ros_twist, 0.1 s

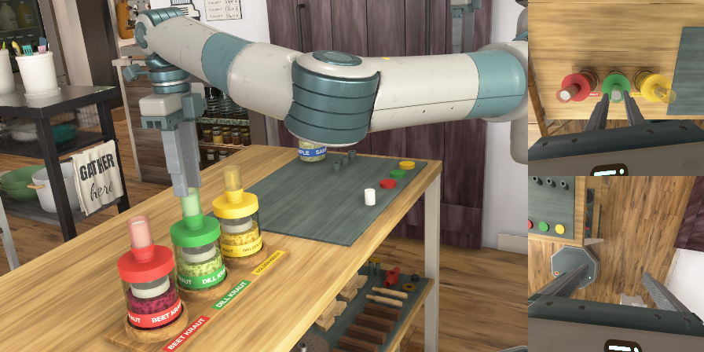R 348 -464 278, 0 0 -100, 0 -100 0, 128. L 570 552 215, 0 0 -100, 14 -99 0, 33. Base. Camera -35 1207 532, 53 -78 -34, -84 -53 -10

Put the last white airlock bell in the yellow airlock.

right_twist: {linear: {x: 0.000, y: 0.000, z: 0.000}, angular: {x: 0.00, y: 0.00, z: 0.00}}
right_gripper: {position: 0.128}
left_twist: {linear: {x: 0.000, y: 0.000, z: 0.000}, angular: {x: 0.00, y: 0.00, z: 0.00}}
left_gripper: {position: 0.033}
cmd_vel: {linear: {x: 0.000, y: 0.000}, angular: {z: 0.00}}
